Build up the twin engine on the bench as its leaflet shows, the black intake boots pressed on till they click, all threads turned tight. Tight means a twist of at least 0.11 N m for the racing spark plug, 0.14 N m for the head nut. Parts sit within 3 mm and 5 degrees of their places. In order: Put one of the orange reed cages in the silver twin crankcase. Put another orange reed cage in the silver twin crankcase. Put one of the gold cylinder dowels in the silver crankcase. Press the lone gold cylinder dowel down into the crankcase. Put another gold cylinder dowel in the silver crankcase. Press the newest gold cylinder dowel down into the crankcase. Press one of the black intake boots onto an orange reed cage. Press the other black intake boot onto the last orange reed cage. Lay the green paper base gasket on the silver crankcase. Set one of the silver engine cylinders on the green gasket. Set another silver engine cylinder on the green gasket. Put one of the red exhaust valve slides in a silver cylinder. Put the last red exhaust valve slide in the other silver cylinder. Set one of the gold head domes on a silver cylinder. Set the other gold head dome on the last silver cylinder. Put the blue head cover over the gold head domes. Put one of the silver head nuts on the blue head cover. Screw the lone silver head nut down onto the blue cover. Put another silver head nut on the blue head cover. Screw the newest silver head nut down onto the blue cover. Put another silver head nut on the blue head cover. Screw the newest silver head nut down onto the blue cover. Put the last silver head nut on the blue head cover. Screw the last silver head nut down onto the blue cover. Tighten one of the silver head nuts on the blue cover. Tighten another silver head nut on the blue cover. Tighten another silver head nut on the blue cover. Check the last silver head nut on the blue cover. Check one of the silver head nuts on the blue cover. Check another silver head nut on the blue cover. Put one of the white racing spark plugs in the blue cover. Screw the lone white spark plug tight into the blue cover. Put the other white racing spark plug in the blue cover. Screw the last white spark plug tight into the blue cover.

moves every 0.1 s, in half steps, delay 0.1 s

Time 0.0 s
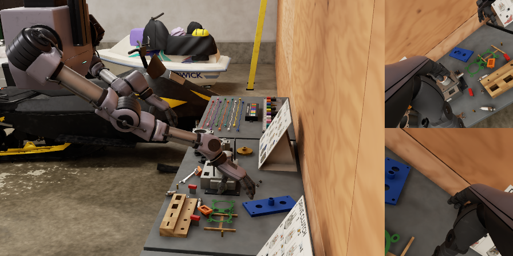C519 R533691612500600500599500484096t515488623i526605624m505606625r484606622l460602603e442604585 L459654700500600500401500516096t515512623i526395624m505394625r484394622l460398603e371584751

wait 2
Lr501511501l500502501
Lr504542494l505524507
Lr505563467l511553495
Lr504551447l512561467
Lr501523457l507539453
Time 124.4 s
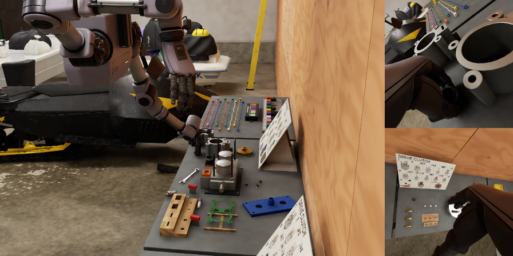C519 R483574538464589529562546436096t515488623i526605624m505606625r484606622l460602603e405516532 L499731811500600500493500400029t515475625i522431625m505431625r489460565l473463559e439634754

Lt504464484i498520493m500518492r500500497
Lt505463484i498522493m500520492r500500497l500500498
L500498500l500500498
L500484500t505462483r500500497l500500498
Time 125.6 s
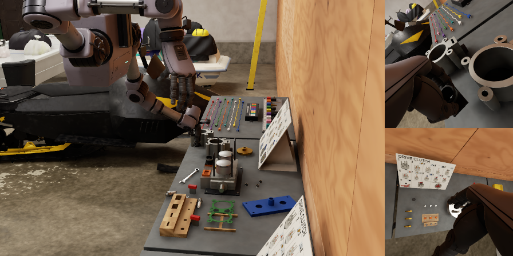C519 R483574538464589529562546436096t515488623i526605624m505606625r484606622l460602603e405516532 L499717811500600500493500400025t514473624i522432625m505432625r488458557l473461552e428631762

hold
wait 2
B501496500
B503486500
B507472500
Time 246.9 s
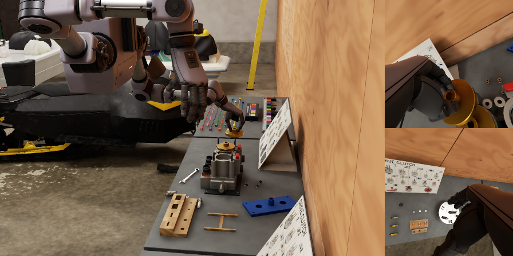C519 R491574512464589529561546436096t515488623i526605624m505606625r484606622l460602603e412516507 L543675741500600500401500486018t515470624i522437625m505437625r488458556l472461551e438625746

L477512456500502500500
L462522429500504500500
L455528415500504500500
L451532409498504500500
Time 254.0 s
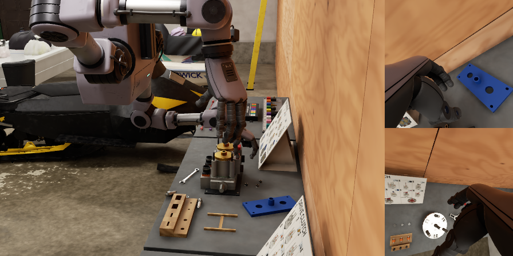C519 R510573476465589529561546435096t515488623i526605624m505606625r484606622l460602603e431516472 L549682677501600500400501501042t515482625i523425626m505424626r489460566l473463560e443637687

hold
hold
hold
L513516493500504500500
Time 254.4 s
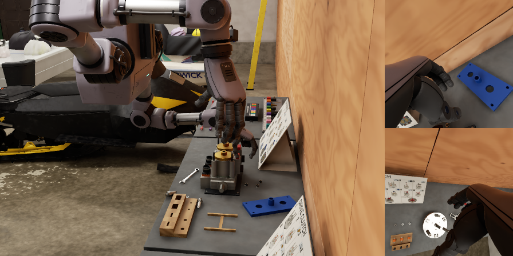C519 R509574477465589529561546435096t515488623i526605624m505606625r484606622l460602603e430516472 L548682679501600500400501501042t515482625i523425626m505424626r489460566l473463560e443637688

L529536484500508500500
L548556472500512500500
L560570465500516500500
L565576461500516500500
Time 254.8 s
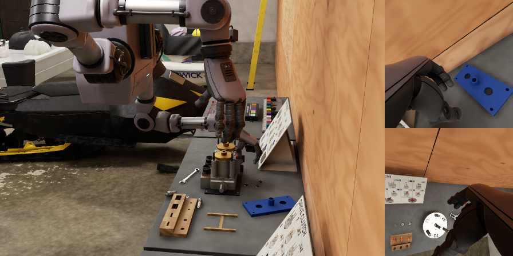C519 R509574477465589529561546435096t515488623i526605624m505606625r484606622l460602603e430516472 L554689675500600500400500507042t515482625i523425626m505424626r489460566l473463560e449640682

L567580461500516500500
L567580463500518500500
L564574465500518500500
L552560470500514498500
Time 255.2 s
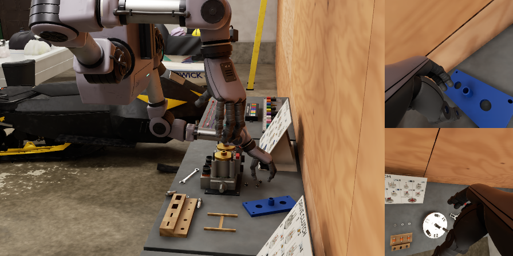C519 R509574477465589529561546435096t515488623i526605624m505606625r484606622l460602603e430516472 L568706667500600500402500520042t515482625i523425626m505424626r489460566l473463560e466641670

L538546477500510498500
L517524491
L506508498
hold
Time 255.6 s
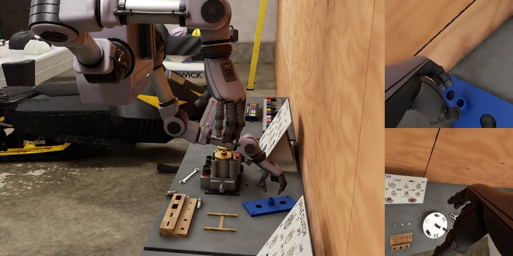C519 R509574477465589529561546435096t515488623i526605624m505606625r484606622l460602603e430516472 L576716662500600500404500527042t515482625i523425626m505424626r489460566l473463560e478639665

hold
hold
L500516500
L498532502
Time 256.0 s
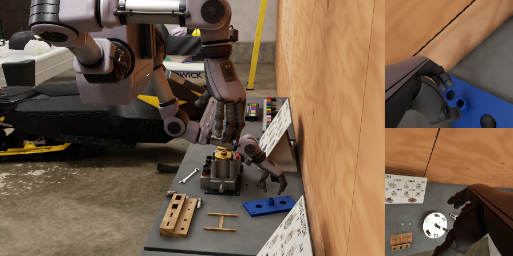C519 R509574477465589529561546435096t515488623i526605624m505606625r484606622l460602603e430516472 L576716662500600500404500527042t515482625i523425626m505424626r489460566l473463560e478639665

L498538500
L498536500t500497500i500502500m500503500
L500532500t500493500i499506500m500506500
L500530502t500490500i499509500m500509500
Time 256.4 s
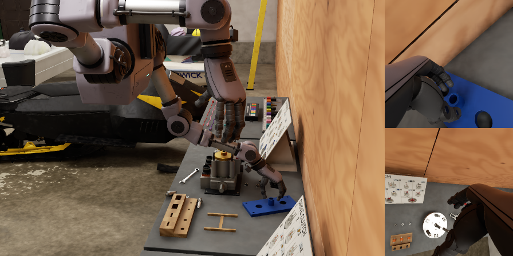C519 R509574477465589529561546435096t515488623i526605624m505606625r484606622l460602603e430516472 L576724662500600500404500527039t515480625i523426626m505426626r489460566l473463560e482638663

L500518502t500489500i499510500m500510500
L500506500t500494500i499506500m500508500
Lt500500499i499506499m500506499
Lt501491497m500504498
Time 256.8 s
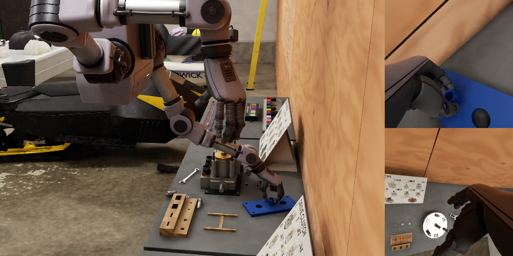C519 R509574477465589529561546435096t515488623i526605624m505606625r484606622l460602603e430516472 L576727663500600500404500527021t514473625i522436626m505436626r489460566l473463560e484637663

Lt503474491i499512496m500510495r500500498l500500498
Lt505461483i499518493m500516492r500500497
Lt506458480i498520492m500518491l500500497
Li498521491r500500497
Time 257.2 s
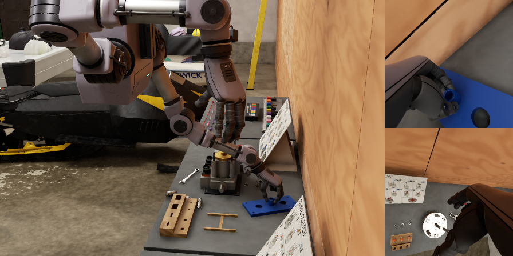C519 R509574477465589529561546435096t515488623i526605624m505606625r484606622l460602603e430516472 L576728663500600500404500527017t514470624i522437625m505438625r489460564l473463558e484637663

Lt506466485i499518493m500514493r500500497l500500498
Lt505471489i499515495m500512495l500500498
Lt505472489r500500497l500500498
L502498498m500511495l500500498
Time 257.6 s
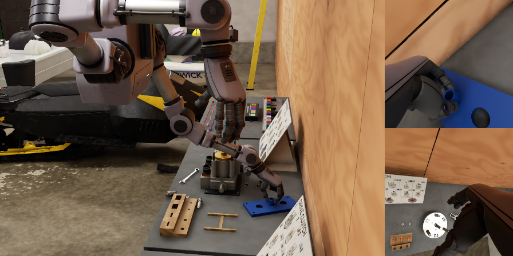C519 R509574477465589529561546435096t515488623i526605624m505606625r484606622l460602603e430516472 L576727663500600500404500527017t514470624i522437625m505438625r489460560l473463555e484637663

Lt505473490i499515495r500499497l500499498
Lt505474491m500511495l500499498
Li499514495r500499498l500499498
Lt505475491r500499499l500499498
L500486500t504475491m500510496r500499499
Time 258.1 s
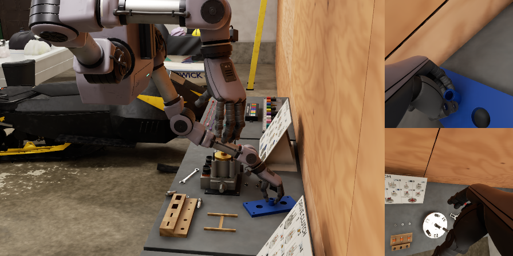C519 R509574477465589529561546435096t515488623i526605624m505606625r484606622l460602603e430516472 L576727662500600500404500527017t514470624i522437625m505438625r488459557l473462553e485637663

L500464502
L499438508500496500500t504472489i499516494m500511495r500499499l500499499
L495414516500488500500t504469487i499518493m500513494
L484400527500478500500t505466485i498520493m500515493
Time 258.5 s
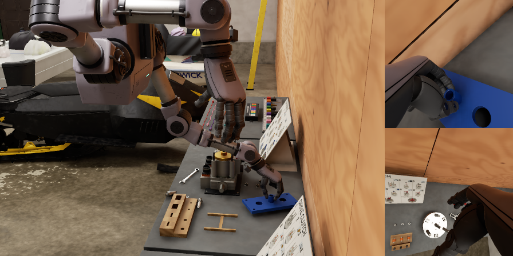C519 R509574477465589529561546435096t515488623i526605624m505606625r484606622l460602603e430516472 L575721663500600500403500526017t515470624i522436626m505438625r488458556l472461551e480639664

L477394538500468500500t506465484i498520492m500515492
L473384544500462500500
L473380546500462500500
L470384550500462500500t505466485m500515493
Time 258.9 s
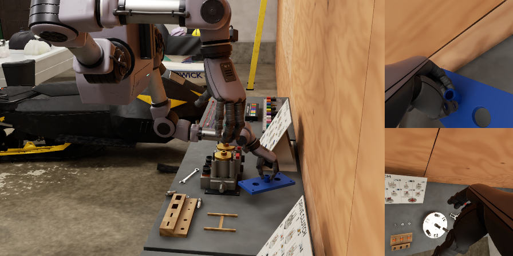C519 R509574477465589529561546435096t515488623i526605624m505606625r484606622l460602603e430516472 L570700670500600500400500505017t515469624i522436626m505439625r488457556l472460551e466641670

L462392559500458500500
L453410572500456500500t505468486m500514493
L446434586500458500500i498519493
L437456597500458500500t505469487m500513494
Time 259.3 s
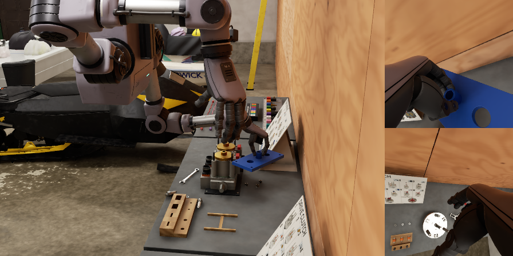C519 R509574477465589529561546435096t515488623i526605624m505606625r484606622l460602603e430516472 L562679682500600500403500475017t515469624i522436626m505439625r488457556l472460551e458640681

L434478603500460500500
L432492604500460500500t504470488
L432496604502462500500
L434498601502462500500
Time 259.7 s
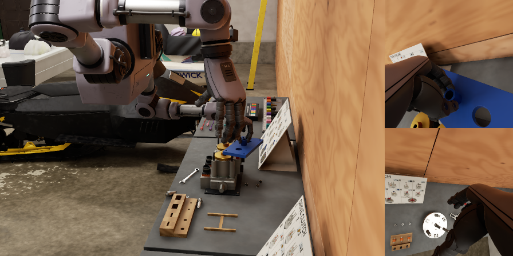C519 R509574477465589529561546435096t515488623i526605624m505606625r484606622l460602603e430516472 L546673706500600500417500444017t515469624i522436626m505439625r488457556l472460551e443624711

L434500603500462502500
L444508585500466502500t504471488i499518493m500512494
L462518559500474500500
L480520528500486500500
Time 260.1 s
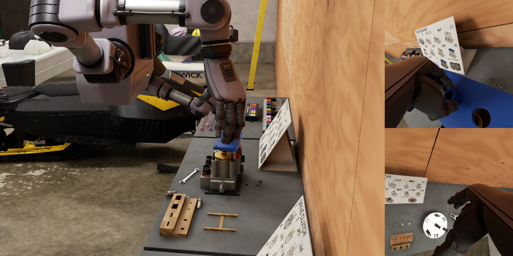C519 R509574477465589530561546435096t515488623i526605624m505606625r484606622l460602603e430516472 L534675724500600500432500427017t514469624i522436626m505438625r488457556l472460551e440606728

L493510513500494500500t505470488
Li498519493m500513494
hold
hold
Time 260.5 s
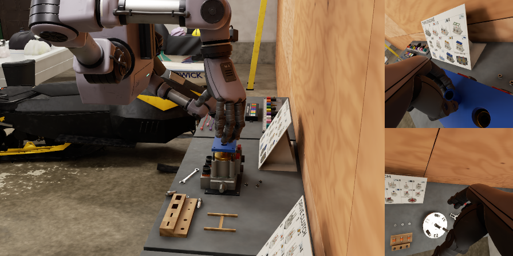C519 R509574477465589529561546435096t515488623i526605624m505606625r484606622l460602603e430516472 L531678728500600500437500423017t514470624i522436626m505439625r488457556l472460551e439604728

L500502502502502498500
L498506502502504498500
L498508502500502498500
L502506502
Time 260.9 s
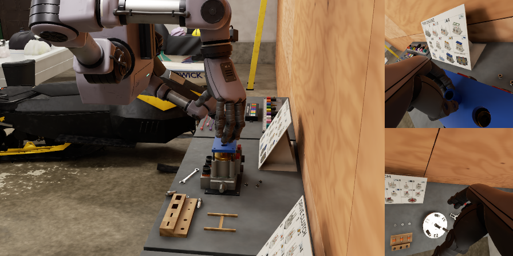C519 R509574477465589529561546435096t515488623i526605624m505606625r484606622l460602603e430516472 L531679728501600501436501423017t515470624i522436626m505439625r488457556l472460551e438605727

L502502500
L502500500500502500500
L500504502
L502504500
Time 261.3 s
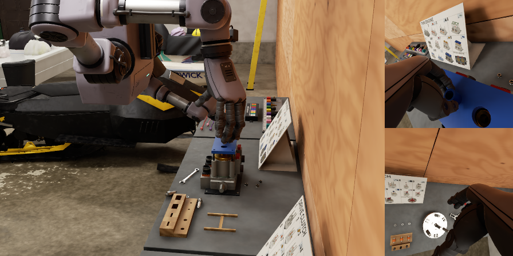C519 R509574477465589529561546435096t515488623i526605624m505606625r484606622l460602603e430516472 L531681728501600500435501424017t515470624i522436626m505439625r488457556l472460551e437608726

L500502500
hold
hold
hold
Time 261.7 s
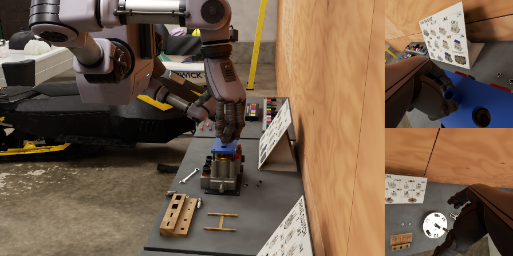C519 R509574477465589529561546435096t515488623i526605624m505606625r484606622l460602603e430516472 L531682728501600500435501424017t515469624i522436626m505438625r488457556l472460551e437608725

L502506500t504471488m500512494
L502514502
L502520500
L502518500
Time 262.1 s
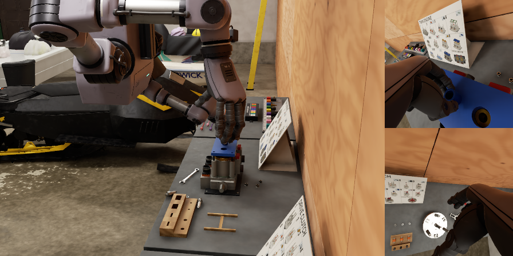C519 R509574477465589529561546435096t515488623i526605624m505606625r484606622l460602603e430516472 L531684728501600500435501424017t514469624i522436626m505438625r488457556l472460551e437611723

L502508500
L502500502
hold
hold
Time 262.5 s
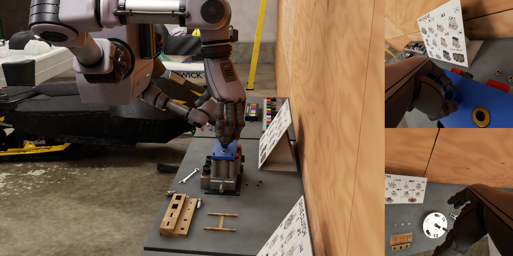C519 R509574477465589529561546435096t515488623i526605624m505606625r484606622l460602603e430516472 L531687728501600500435501424017t514470624i522437626m505439625r488457556l472460551e436614720

L502502500t503477492i499515495m500509496
Lt501492498i500505499m500503499
L500500500500498500500t501500500i500499500m500499500
Lt501500500
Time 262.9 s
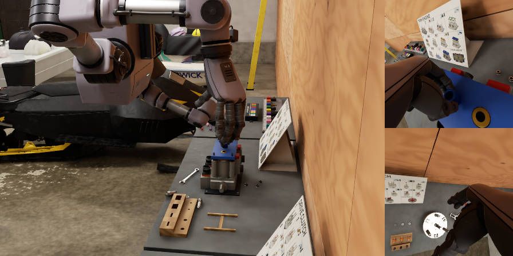C519 R509574477465589529561546435096t515488623i526605624m505606625r484606622l460602603e430516472 L531687728501600501435501424018t514471624i522437626m505438625r488457556l472460551e436614720

L500502500t500500499i500499500m500499500
Li500499500m500499500
Lt500502500i500497500m500497500
Lt500505500i501494500m500493500r500501503l500501503
Lt501508500i501493500m500491500r500501505l500501504
Lt501505500r500501506l500501504
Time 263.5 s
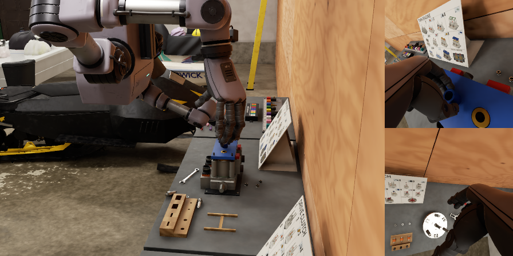C519 R509574477465589529561546435096t515488623i526605624m505606625r484606622l460602603e430516472 L531687728501600501436501424026t514474624i522432626m505434625r488458556l472460551e436615719

Lm500497500r500501506l500501505
Lr500501505l500501504
Lt500499500r500501504l500501504
hold
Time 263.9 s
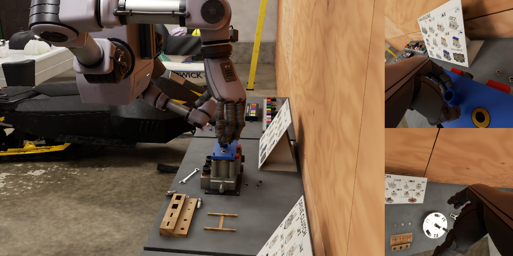C519 R509574477465589529561546435096t515488623i526605624m505606625r484606622l460602603e430516472 L531687728501600501436501424037t515480624i523427626m505427625r489459564l473462557e436615719

hold
hold
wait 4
L498486500
L498470500500498500500t500499500i500503499m500501500
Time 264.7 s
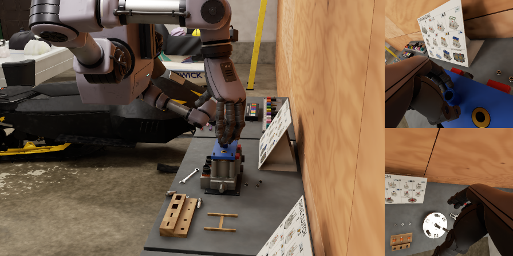C519 R509574477465589529561546435096t515488623i526605624m505606625r484606622l460602603e430516472 L531687728501600501436501423036t515479624i523427626m505427625r489460566l473462559e436615719

L500456502500494500500t500496500i499507499m500505500
L502456500500488500500
L502464500500486500500t500496500m500505500
L500476500500486502500t500496500m500503500
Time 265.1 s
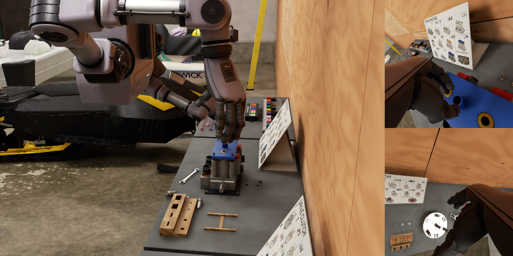C519 R509574477465589529561546435096t515488623i526605624m505606625r484606622l460602603e430516472 L531678728502600501440502420027t515475624i522434625m505432625r489460566l473462559e438607726

L498488500t500498500m500501500
Lt501485496i499507498m500507497r500500498l500500499
Lt500499500i500500501m500501500r500501500l500500501
L500500500t500492498i500503500m500504499r500500499l500500499
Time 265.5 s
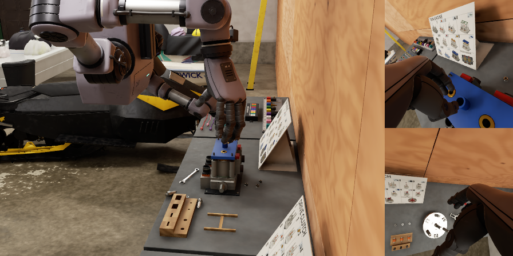C519 R509574477465589529561546435096t515488623i526605624m505606625r484606622l460602603e430516472 L531676728501600501444501417014t516467623i522438624m505437624r489460565l473462559e439605728

Lt499506502i500497501m500497502r500500501l500500501 B501501500
B508505500
B521511501
B533517502
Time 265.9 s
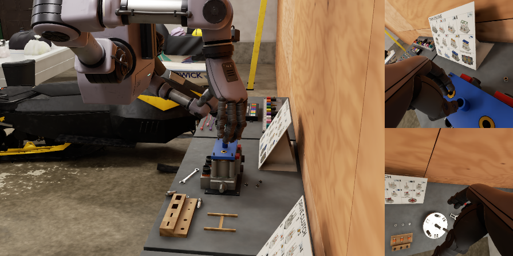C519 R511574478464589529561546435096t515488623i526605624m505606625r484606622l460602603e431516473 L532676729501600501444501417020t515470624i522435625m505435625r489460566l473462560e441605728

B536518502
B528514501
B512506500
hold
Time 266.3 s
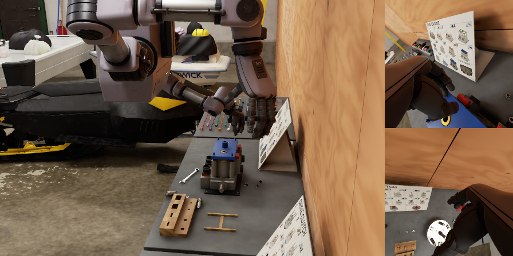C519 R526574482465589529561546436096t515488623i526605624m505606625r484606622l460602603e446516477 L547676734501600501445501417021t515471624i522435625m505435625r489460566l473462560e454605733

hold
hold
hold
hold
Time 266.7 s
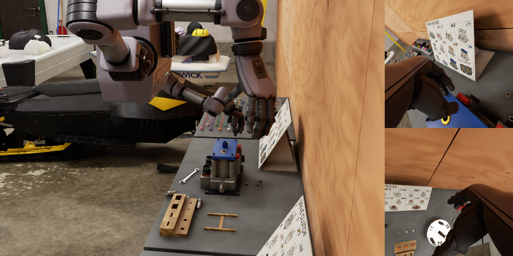C519 R525574482464589529561546436096t515488623i526605624m505606625r484606622l460602603e447516477 L546676734501600501445501417021t515471624i522435625m505435625r489460566l473462560e455605733

L515524487500496500500
L532552471500492500500
L548578448500490500500
L558590443500488500500
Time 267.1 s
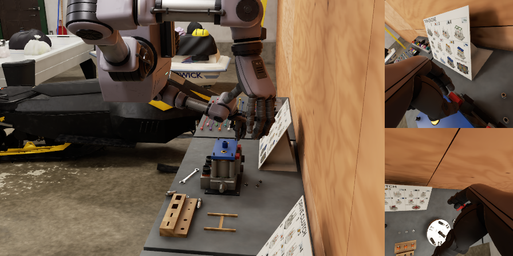C519 R525574482464589529561546436096t515488623i526605624m505606625r484606622l460602603e447516477 L550683730500600501448501415021t515471624i522435625m505435625r489460566l473462560e455618723

L563598437500488500500
L562600439500488500500
L556602446500488500500
L548602452500488500500
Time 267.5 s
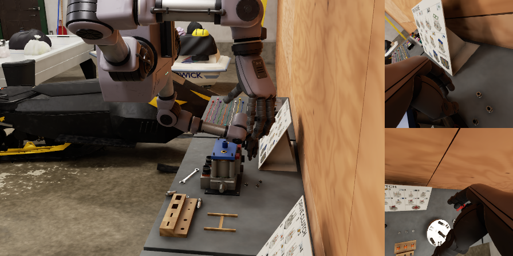C519 R525574482464589529561546436096t515488623i526605624m505606625r484606622l460602603e447516477 L563704717500600500455500411021t515471624i522435625m505435625r489460566l473462560e469638693

L530590470500492498500
L511570487500496498500
L500542500
hold
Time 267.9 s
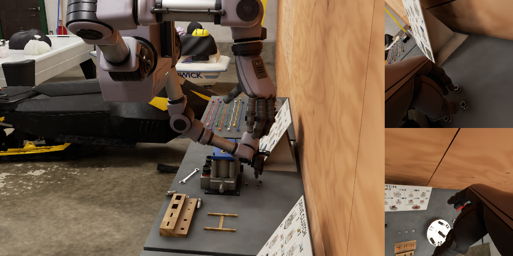C519 R525574482464589529561546436096t515488623i526605624m505606625r484606622l460602603e447516477 L568721712500600500460499408021t515471624i522435625m505435625r489460566l473462560e483640679

hold
hold
hold
L500512500500492500500
L498524498502486500500
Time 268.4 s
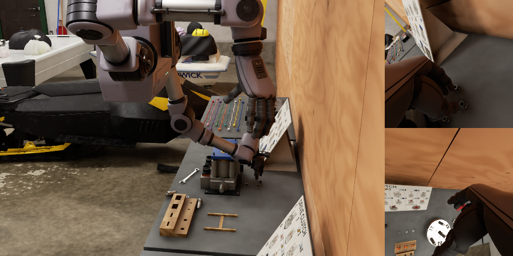C519 R525574482464589529561546436096t515488623i526605624m505606625r484606622l460602603e447516477 L568722712500600500460500408021t515471624i522435625m505435625r489460566l473462560e484640679

L500532496502486500500
L498538496500490500500t500498500i500501500m500502500
L500538498500494500500t500495500i500504500m500505500
L500534500t500495500m500506500
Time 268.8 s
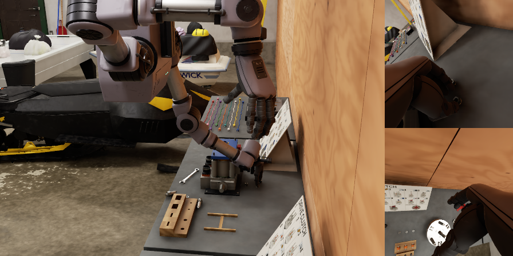C519 R525574482464589529561546436096t515488623i526605624m505606625r484606622l460602603e447516477 L568729711500600500469500405020t515471624i522435625m505436626r489460566l473462560e490640676

L500522500t500495500i500504500m500506500
Lt500496500i500504500m500506500
Lt500496500i500504500m500506500
Lt501500500i500505500m500501499
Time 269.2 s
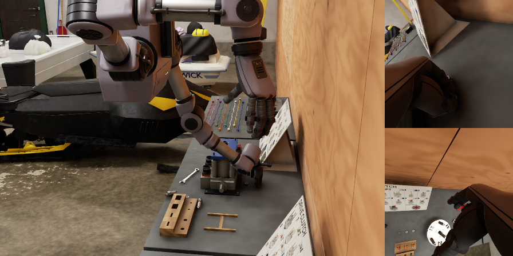C519 R525574482464589529561546436096t515488623i526605624m505606625r484606622l460602603e447516477 L568733711500600500469500405009t515466625i522441625m505443626r489460566l473462560e494639674

Li500503500m500500499
Lt501493498i500502499m500504498l500500499
Lt501487496i500503498m500507498r500500497l500500497
Lt500489497i500502499m500505499
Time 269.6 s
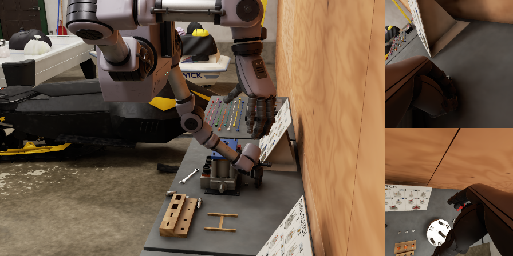C519 R525574482464589529561546436096t515488623i526605624m505606625r484606622l460602603e447516477 L568733711500600500469500405008t515466625i521442625m505444625r489460566l473462559e494639674

L500496500t500489497i500504499m500505498r500500497
L500478500r500500497l500500498
L500458502t501490497i500506498m500506497l500500498
L500440502r500500497l500500498
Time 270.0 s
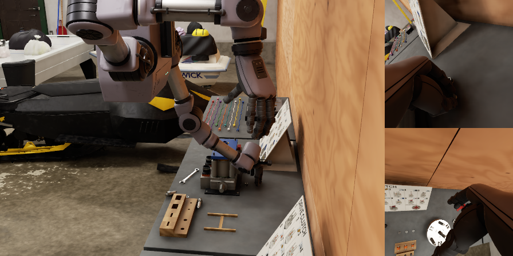C519 R525574482464589529561546436096t515488623i526605624m505606625r484606622l460602603e447516477 L568728711500600501469501405005t515463624i521441626m505444626r489460561l473462556e490640676

L500426500500502500500t501489496i499507497r500499497l500500498
L500406498t501488496m500506497l500499498
L500392500500504500500t502487496m500507497r500499497l500499498
L500386502r500499498l500499498
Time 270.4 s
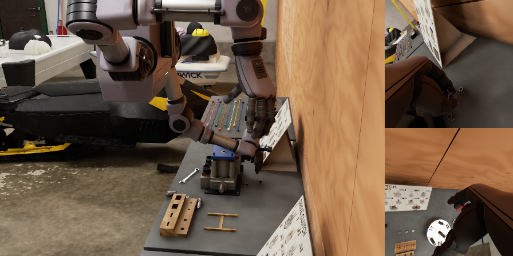C519 R525574482464589529561546436096t515488623i526605624m505606625r484606622l460602603e447516477 L568712711501600501468501405005t514463624i521442625m505444625r488459558l473462554e483641679

L500386500500504502500r500499498l500499498
L502384500r500499499
L502388500500504502500
L500402502
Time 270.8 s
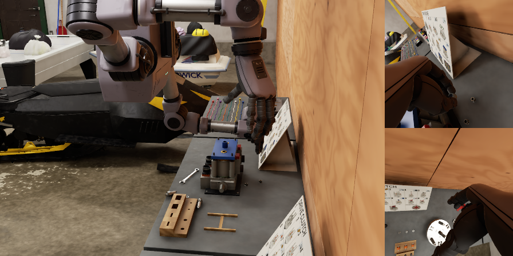C519 R525574482464589529561546436096t515488623i526605624m505606625r484606622l460602603e447516477 L568688711500600501466501406005t515463624i521442625m505445625r488458556l472461551e477640685

L500424500
L500456500
L502486500
Lt501487495i499507498l500499499
